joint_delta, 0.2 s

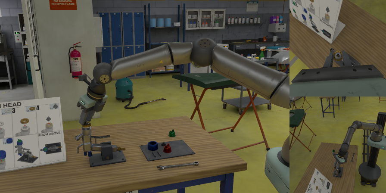R joints 39 63 55 63 109 -53 47, 781 -222 1036, 44 -24 -87, -48 -88 0, 28. Torso joints 591. Base. Camera 490 720 1383, 5 -96 -26, -100 -5 -2

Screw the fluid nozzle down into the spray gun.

R559537589503527520254500 T499
